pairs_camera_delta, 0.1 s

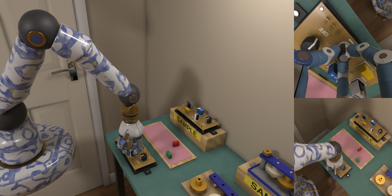R -57 205 888, 1 87 50, -73 -34 59, 11, tips 0 -13 146, 13 7 145, -11 6 146. Base. Camera 658, -2 -87 -49

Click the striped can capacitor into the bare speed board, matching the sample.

position x=+0 y=+0 z=+0 grip=+2 thumb thumb_x=+0 thumb_y=-1 thumb_z=+0 index index_x=+1 index_y=+1 index_z=+0 middle middle_x=-1 middle_y=+1 middle_z=+0 | base forward=+0 left=+0 turn_left=+0.0
